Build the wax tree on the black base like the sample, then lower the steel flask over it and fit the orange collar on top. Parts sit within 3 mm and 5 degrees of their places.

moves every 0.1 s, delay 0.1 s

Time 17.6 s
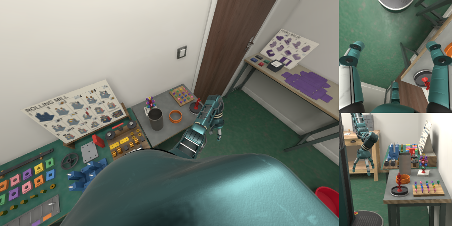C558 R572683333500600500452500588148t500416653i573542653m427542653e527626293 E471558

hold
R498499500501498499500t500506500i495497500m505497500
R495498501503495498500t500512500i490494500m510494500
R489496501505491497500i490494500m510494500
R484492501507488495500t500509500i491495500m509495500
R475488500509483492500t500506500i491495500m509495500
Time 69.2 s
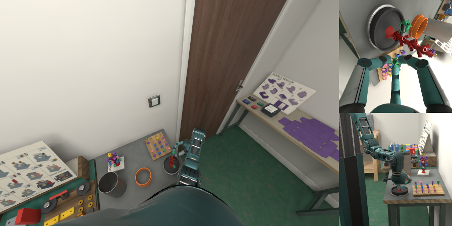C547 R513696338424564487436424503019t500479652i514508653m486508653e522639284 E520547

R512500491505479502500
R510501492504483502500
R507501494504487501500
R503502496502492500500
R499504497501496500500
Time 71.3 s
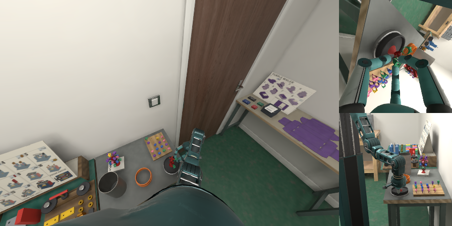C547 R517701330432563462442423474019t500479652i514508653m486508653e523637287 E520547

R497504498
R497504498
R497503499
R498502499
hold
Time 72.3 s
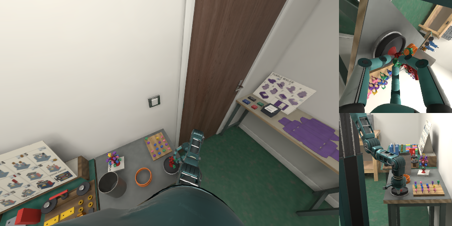C547 R515703330432563462442422474020t500479652i514508653m486508653e522638286 E520547

Rt500497500i502501500m498501500
Rt500496500i503502500m497502500
Rt500499500
Rt500501500i504502500m496502500
R501500501
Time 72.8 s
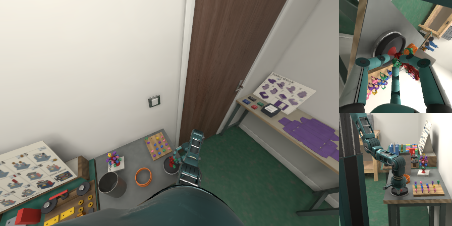C547 R515703330432563462442423474027t500476652i518510653m483510653e522638286 E520547

R502499501
R503497502
R505495503
R507493504
R509491505501500500500
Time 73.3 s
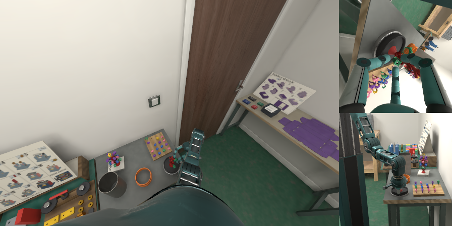C547 R517702331432563462442423474029t500477652i520511653m480512653e523637287 E520547

R506492506503498499500
R501495506507496497500
R496496506510494496500
R492496506513492495500
R487494505516489493500
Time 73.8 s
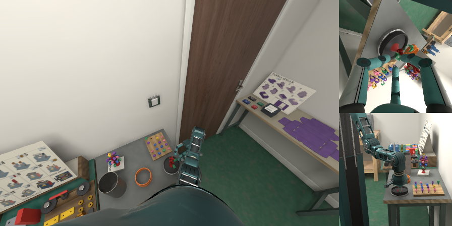C547 R518698334439571466441430459029t500477652i520512653m480512653e521639284 E520547

R483492505520487491500
R479490507523483490500
R474492510524479489500
R469496514522475489500
R465500518519473488500
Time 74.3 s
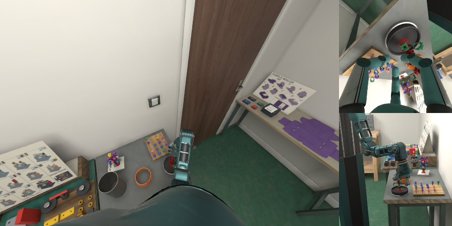C547 R508695338460589480449460424029t500477652i520512653m480512653e512646273 E520547

R466502521515473489500
R469504521512476490500
R475505518509480492500
R481507513506485494500
R488508508504491496500
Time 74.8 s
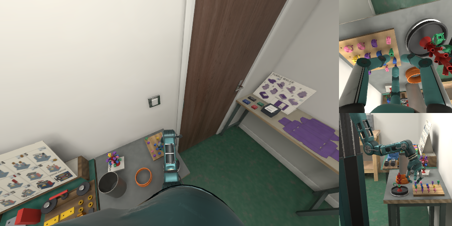C547 R494697348483598489482486403029t500477652i520512653m480512653e505647271 E520547

R494509503
R498508500501499500500
hold
hold
hold
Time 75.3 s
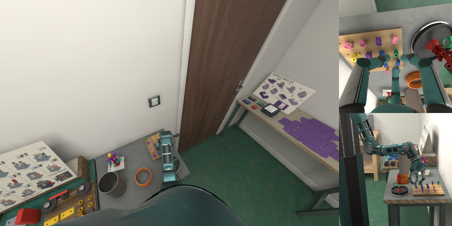C547 R491701349486599491487489401029t500477652i520512653m480512653e503646272 E520547

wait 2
R500496500t500501500i497498499m503498499
R498492501t500505499i493496497m507496497
R493492505500498499500t500501500i497499499m502499499
R486495509501497498500i501500500m499500500
R478498514502495498500
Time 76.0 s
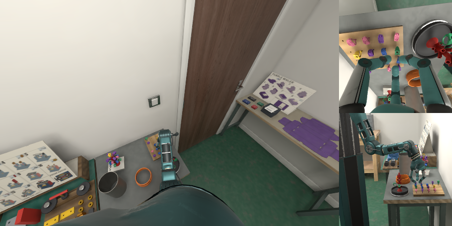C547 R489698351487599491489490401021t500480652i516509651m484509651e503646273 E520547

R471499519502494497500m498501501
R463500524502493497500
R458500528503493496500
R456500528504493496500
R457499527504493497500
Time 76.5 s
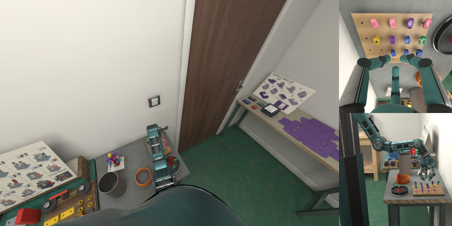C547 R472698362494600494499494400026t500478652i518510652m482511652e496641283 E520547

R462499523503493497500
R468499520503494497500
R476501515503495498500
R483504510503496499500
R491507504502498499500
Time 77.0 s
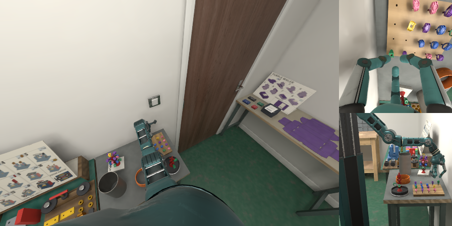C547 R456698372499600498510499400026t500478652i518510652m482511652e484629295 E520547

R497508501
R500506500
R501503500
hold
hold
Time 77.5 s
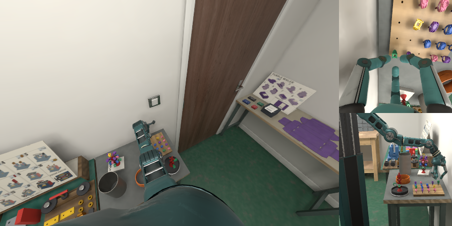C547 R454701373500600500511500401026t500478652i518510652m482511652e482627297 E520547

hold
R499504501
R498508502
R498512502
R500513501
R500511500
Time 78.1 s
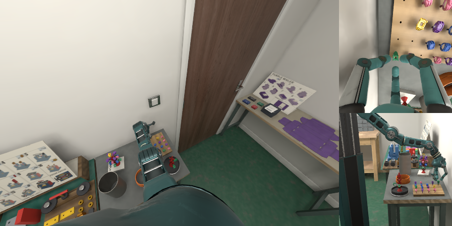C547 R454705374500600500511500401026t500478652i518510652m482511652e481625299 E520547

R500508500
hold
hold
hold
R500500499500499500500t500503501i497499500
hold
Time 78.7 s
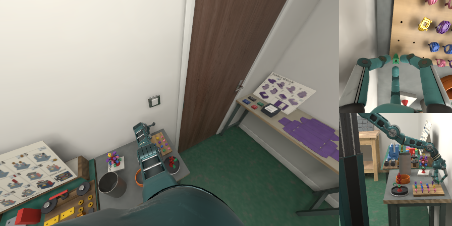C547 R454707374500600500511500401026t500478652i518510652m482511652e480622301 E520547

Rt500504500
Rt500504499i497499500
hold
Rt500502500
Ri497499500
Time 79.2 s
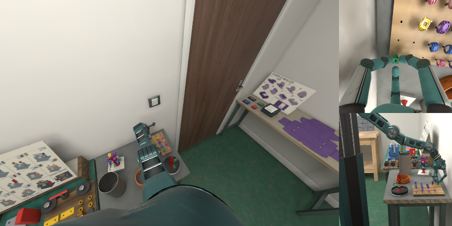C547 R454707373500600500512500401021t500483652i515509652m482511652e480623301 E520547

Rt500502500
Rt500503500
Rt500503499i497498500
Rt500503499
Rt500502498i496498499
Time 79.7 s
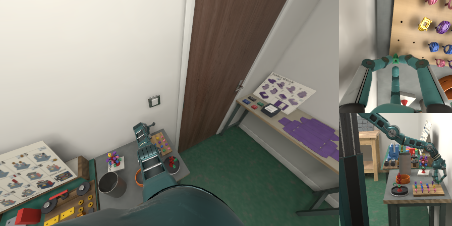C547 R454707374500600500512500401019t500484653i515508653m482511652e480623301 E520547

hold
hold
hold
hold
hold
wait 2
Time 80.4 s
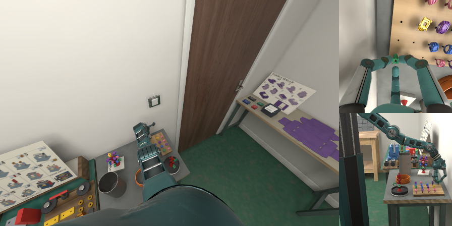C547 R454707374500600500512500401019t500484652i514508653m482511652e480623301 E520547

R500499501
R500497501
R500495501
R501492499
R501487500
R501483498
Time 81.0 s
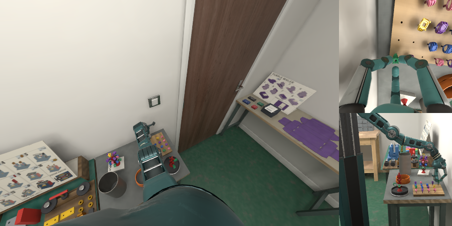C547 R454705374500600500512500401019t500484652i514508653m482511652e481624300 E520547

R504483495503501498500
R509486489505501495500
R515489480508502492500
R520490473510503491500
R525492463511504490500
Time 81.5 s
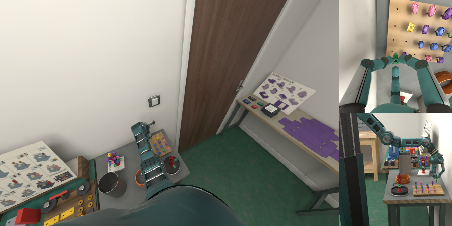C547 R457698370506600507510506401019t500484652i514508653m482511652e484634289 E520547

R527493458511504489500
R528497453510504488500
R528500451508505487500
R528501450507505486500
R528501451506505485500
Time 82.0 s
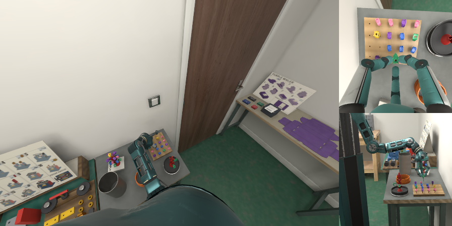C547 R471695349526594523506522403019t500484652i514508653m482511652e493648263 E520547

R527502454506505485500
R526503456505505485500
R523503461504504486500
R520502468503503487500
R516502476503502489500
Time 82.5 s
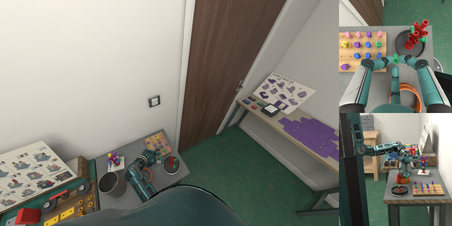C547 R486695326550582529505531405019t500484652i514508653m482511652e504651245 E520547

R513502483502502492500
R509504491501501495500
R507505498
hold
hold
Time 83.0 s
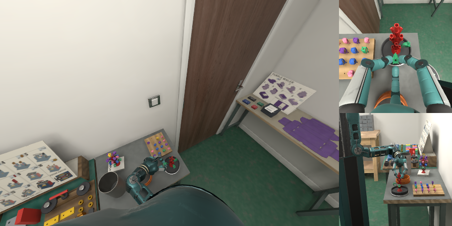C547 R492697318560574531507534406019t500484652i514508653m482511652e508651241 E520547

hold
R500500500
hold
hold
R502504501500501499500
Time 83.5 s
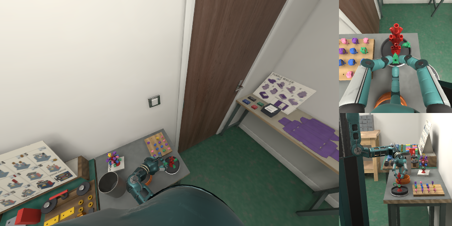C547 R492697318560574531507534406019t500484652i514508653m482511652e508651241 E520547

R503508501500502499500
R504508502500502499500
R504506502
R503505502
R503504501
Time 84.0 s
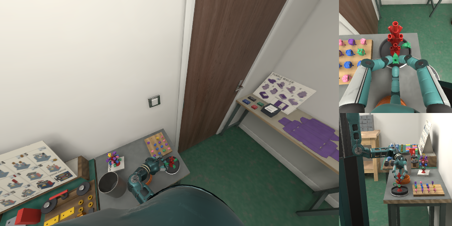C547 R494700319562573529505534406019t500484652i514508653m482511652e507651242 E520547

hold
R501501500
hold
hold
R502502501
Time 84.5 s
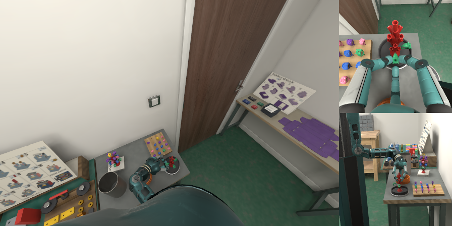C547 R495701319562573529505534406019t500484652i514508653m482511652e507651242 E520547

R503504502
R504504502
R502503501
hold
R501501500
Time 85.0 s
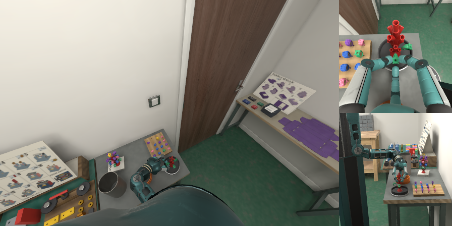C547 R496702320562573529505534406019t500484652i514508653m482511652e508652242 E520547

hold
hold
Rt500500501i500500499
Rt500500501i500500499
Rt500499500i501500500
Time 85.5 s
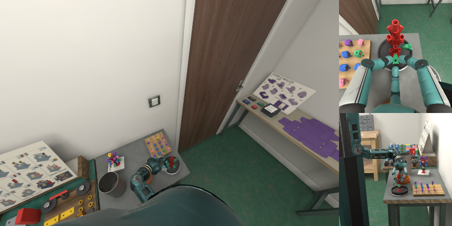C547 R496702320562573530505534406019t500484652i514508653m482511652e508652242 E520547

Rt500499499i501501500m499501500
Rt500498499i502501500m498501500
Rt500498499i502501500m497502500
Rt500496500i503502500m496502500
Rt500496500i505503500m498501500
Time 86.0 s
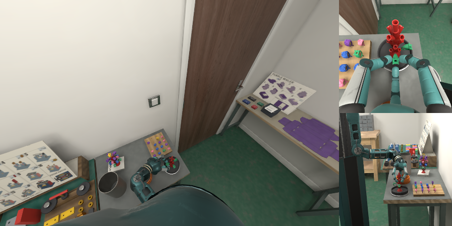C547 R496702320562573529505534406024t500481652i516509653m480512652e508651241 E520547

Rm501500500
Rt500498500i502501499
hold
R499499500
R498498499
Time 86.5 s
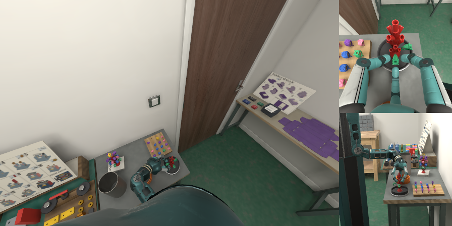C547 R496702320562573529505534406030t500477652i520512652m480512652e508651241 E520547

R496496498
R495494498
R494494498
R495495498
R496495498
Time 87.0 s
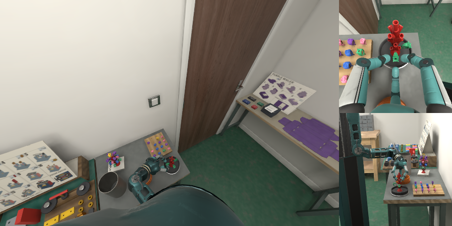C547 R494700319562573530505534406030t500477652i520511652m480512652e507651242 E520547

R496494499500501501500
R495494504502507504500
R495495511504513507500
R497497519506518510500
R498498524508522512500
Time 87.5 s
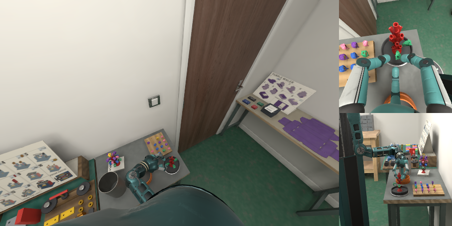C547 R492697321560576525492537407030t500477652i520511652m480512652e504651245 E520547

R499498526508523513500
R498498527508522513500
R499499528508522512500
R499500528508522512500
R499500528508522511500
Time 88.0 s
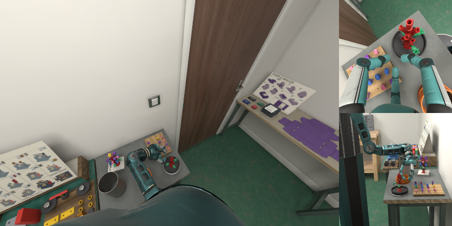C547 R491697335549586514448542425030t500477652i520511652m480512652e494649259 E520547

R498500527508522511500
R499500526508523511500
R500501522508522511500
R501503516506517509500
R502505509503510505500
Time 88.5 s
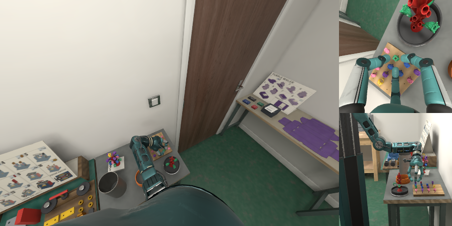C547 R490698347536593510417537458030t500477652i520511652m480512652e487642276 E520547

R502505504501505502500
R502505501
R501504501
R501503501
hold
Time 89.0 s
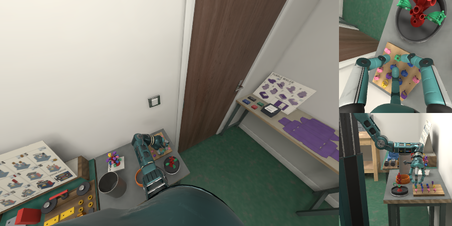C547 R491700349534594509413535464030t500477652i520511652m480512652e486640280 E520547

hold
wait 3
R501504500500499501500t500501500i499500500m501499500
R503509500t500504499i495497498m506497498
R504512500t500501500i499500500m501499500
R504512500t500503499i496497498m505497498
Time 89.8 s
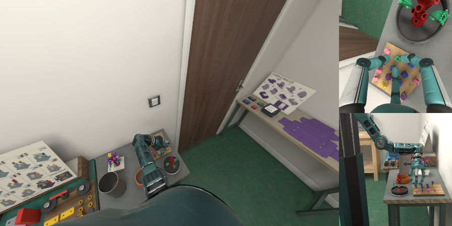C547 R491702349533594509414534463027t500478652i519511652m481511652e487640280 E520547

R504510500t500499501i501501501m499501501
R503507501t500502499i498499499m502499499
Rt500499501i502501502m498501502
R500501500m498501501
hold
